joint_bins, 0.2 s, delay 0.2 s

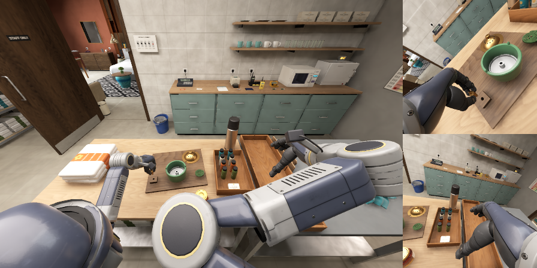R joints -67 93 70 119 -54 -88 -39, 483 -87 1281, 18 37 -91, 98 -6 17, 96, tips 15 -12 123, 21 106 124, 4 106 125, -13 107 122, -28 104 102. L joints 84 30 -57 94 34 -73 -12, 455 452 1002, 1 1 -100, -99 -16 -1, 5, tips 14 -34 124, 25 -55 126, 6 -54 125, -10 -42 56, -22 -42 51. Torso joints 738. Base. Camera 114 32 1613, 75 28 -61, 35 -94 0

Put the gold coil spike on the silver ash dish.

128 128 128 128 128 128 128 255 128 128 128 128 128 128 128 128 128 128 128 128 128 128 128 104 133 127 128 116 127 153 0 128 128 128 128 128 128 128 128 128 128 128 128 128 128 128 128 128 128 128
